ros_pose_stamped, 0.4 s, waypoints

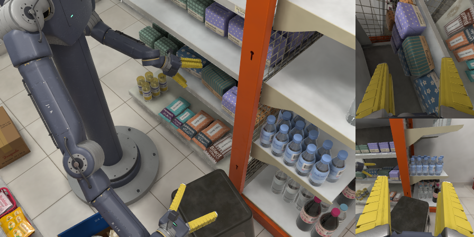R 608 -465 327, 50 86 -7, 85 -51 -15, 110. L 451 242 164, 79 22 -58, -52 -26 -81, 110. Camera 718 -998 1509, -17 58 -80, 98 21 -6
right_pose: {position: {x: 0.6078, y: -0.4647, z: 0.3267}, orientation: {x: -0.661, y: -0.314, z: -0.563, w: 0.385}}
right_gripper: {position: 0.1101}
left_pose: {position: {x: 0.4510, y: 0.2420, z: 0.1641}, orientation: {x: -0.734, y: 0.499, z: -0.298, w: 0.351}}
left_gripper: {position: 0.1101}

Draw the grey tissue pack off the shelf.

left_pose: {position: {x: 0.4762, y: 0.2829, z: 0.1504}, orientation: {x: -0.851, y: 0.348, z: -0.185, w: 0.346}}
